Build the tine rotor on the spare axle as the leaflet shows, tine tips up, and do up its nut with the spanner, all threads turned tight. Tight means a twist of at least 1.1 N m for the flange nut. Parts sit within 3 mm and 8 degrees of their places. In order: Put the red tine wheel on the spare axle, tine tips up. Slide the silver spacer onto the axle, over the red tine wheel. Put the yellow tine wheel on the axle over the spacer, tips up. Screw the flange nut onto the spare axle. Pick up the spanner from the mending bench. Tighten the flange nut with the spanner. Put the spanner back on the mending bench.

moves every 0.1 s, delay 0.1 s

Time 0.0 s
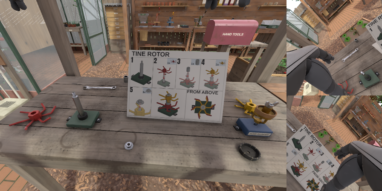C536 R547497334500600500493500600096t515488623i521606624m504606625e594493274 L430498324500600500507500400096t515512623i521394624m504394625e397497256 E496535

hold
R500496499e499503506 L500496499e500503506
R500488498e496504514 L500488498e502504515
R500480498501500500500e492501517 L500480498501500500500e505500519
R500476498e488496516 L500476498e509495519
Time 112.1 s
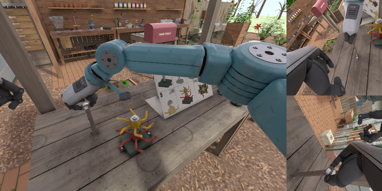C536 R453567326476586545412500453012t514524625i516558624m507545563e555525303 L422552300500600500485500401017t517476606i517431607m506456574e369537234 E496535

R511511477
R513514472
R515517470
R514519470e511488496
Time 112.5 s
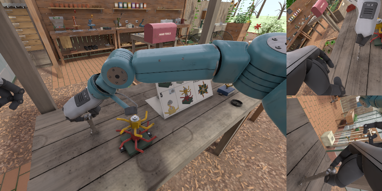C536 R459573315476586545411500454012t514524625i516558624m507545563e561522302 L422552300500600500485500401017t517476606i517431607m506456574e369537234 E496535

R513521470
R513523472
R512526474
R511528476
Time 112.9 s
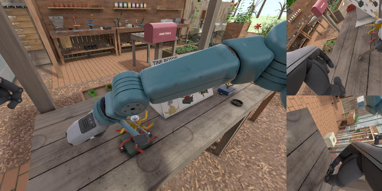C536 R464582303476586545411500453012t514524625i516558624m507545563e564518301 L422551300500600500485500401017t517476606i517431607m506456574e369536234 E496535

R509530479
R508532481
R508533483
R507534485
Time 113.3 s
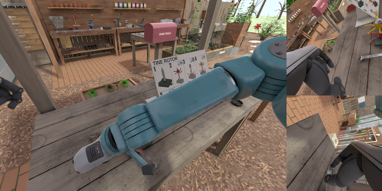C536 R468595295476586545411500454012t514524625i516558624m507545563e565528304 L422551300500600500485500401017t517476606i517431607m506456574e369536234 E496535

R505534489
R504533491
R502529494
R501524496
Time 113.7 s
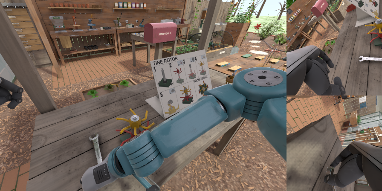C536 R470609291476586545411500454012t514524625i516558624m507545563e565542306 L422551300500600500485500401017t517476606i517431607m506456574e369536234 E496535

R501516498
R501510499
hold
hold
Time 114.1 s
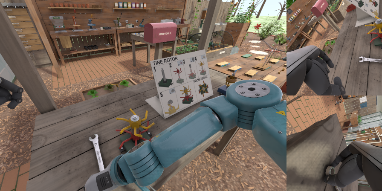C536 R470613290476586545411500454012t513524625i516558624m507545563e565547306 L422551300500600500485500401017t517476606i517431607m506456574e369536234 E496535

hold
Rt502507499i501493498
Rt500501500i500500501
Rt500499500i500501500
R500502501t500499500i500502500
Rt500499500i500503500
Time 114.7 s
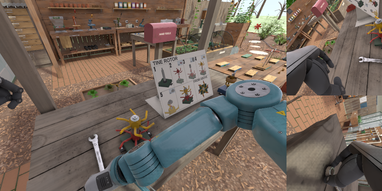C536 R470613290476586545412500453015t513522625i516559624m507545563e565547306 L422551300500600500485500401017t517476606i517431607m506456574e369536234 E496535

Rt501498500i500504500
Rt501494499i499512500m500500503
Rt502495499i499514501m500499504
R500501500t503496499i500514501m499499508
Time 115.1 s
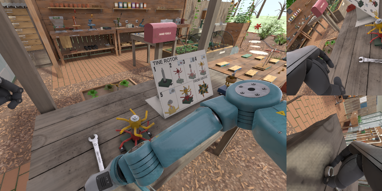C536 R470614291476586545411500453022t513519624i515568624m507544565e565547306 L422551300500600500485500401017t517476606i517431607m506456574e369536234 E496535

Ri500511501m499499507
R500499500t503495500i500512500m500500506
R500494500i500510500
R500486499i500503500
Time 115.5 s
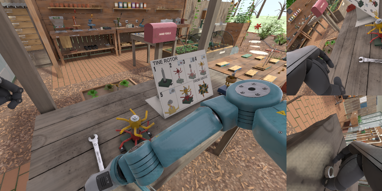C536 R470613290476586544412500453033t516515624i515582625m506543573e565546306 L422551300500600500485500401017t517476606i517431607m506456574e369536234 E496535

R500478499t500501500i500495500m500500501e499476499
R500470498t499503500i500493500e500469498
R500463495
R500458494t499502500
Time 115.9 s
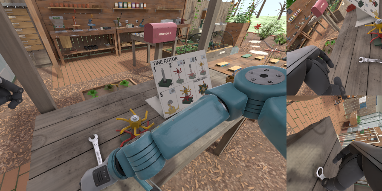C536 R470601289476586545411500453029t516516624i515577625m507543574e566535305 L422551300500600500485500401017t517476606i517431607m506456574e369536234 E496535

R500454493
R500455493
R501460493
R501470495
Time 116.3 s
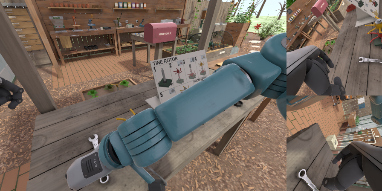C536 R470582287476586545412500453028t515517624i515576625m507543574e567519301 L422551300500600500485500401017t517476606i517431607m506456574e369536234 E496535

R500480497e501481492
R499489498
hold
R500499500
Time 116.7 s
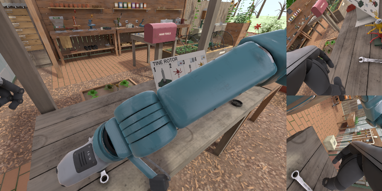C536 R470577286476586544412500453028t515517624i515576625m507543574e567514299 L422552300500600500485500401017t517476606i517431607m506456574e369537234 E496535

hold
hold
E505500
E516500
E524500
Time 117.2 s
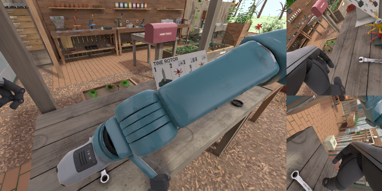C536 R471577286477586545411500455028t515517624i515576625m507543574e569514298 L424552302500600500482500402017t517476606i517431607m506456574e369537237 E498535

E521500
hold
hold
hold
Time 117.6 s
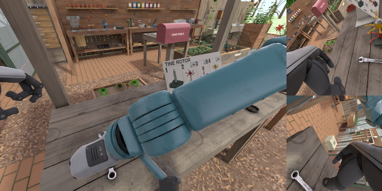C536 R476577288481586546408500462028t515517624i515576625m507543574e574514293 L429552308500600500475500403017t517476606i517431607m506456574e370537247 E502535

hold
hold
hold
hold
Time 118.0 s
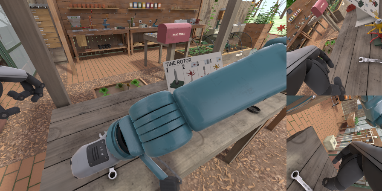C536 R476577288481586546407500462028t515517624i515576625m507543574e574514293 L429552308500600500475500403017t517476606i517431607m506456574e370537247 E502535

hold
hold
hold
hold
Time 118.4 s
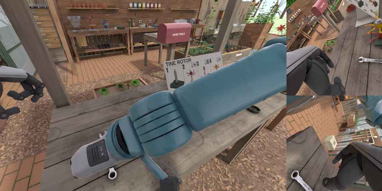C536 R476577288481586546407500462028t515517624i515576625m507543574e574514293 L429552308500600500475500403017t517476606i517431607m506456574e370537247 E502535

done
